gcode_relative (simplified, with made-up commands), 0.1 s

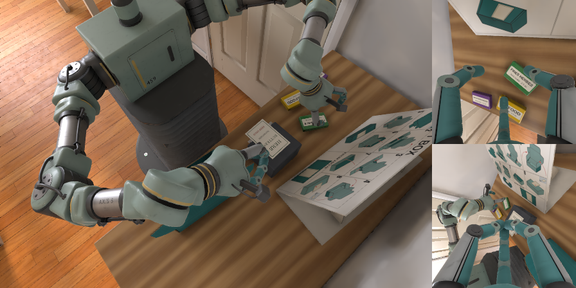R 572 -27 283, 8 83 -56, -6 -55 -83, 0, tips 0 -7 146, 6 5 147, -7 5 146. L 539 296 87, 25 43 -87, 53 -81 -25, 78, tips 0 47 146, 41 -23 146, -40 -23 147. Base. Camera 695 -210 804, -36 23 -90, 65 75 -7

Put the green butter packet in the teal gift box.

T2 G91 G1 X0.4 Y0.1 Z-9.6 A0.0 B0.0 C0.0 S78.2
